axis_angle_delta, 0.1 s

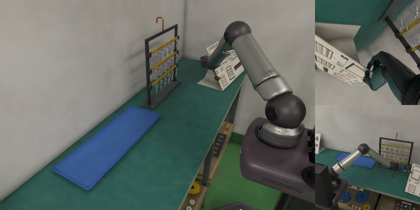R 473 -660 965, -18 -98 0, 85 -15 -50, 0, tips 17 37 107, 20 51 105, 6 45 65, -10 41 57, -22 41 52. Base. Camera 148 719 1496, 40 -74 -54, -89 -46 -1

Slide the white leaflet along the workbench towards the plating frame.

position: 0.0 0.2 0.0; thumb: 0.3 1.7 -1.1; index: 0.3 -1.3 -0.8; middle: 0.0 0.0 -0.2; ring: 0.0 0.0 0.0; little: 0.0 0.0 0.0
base: 0.0 0.0 0.0
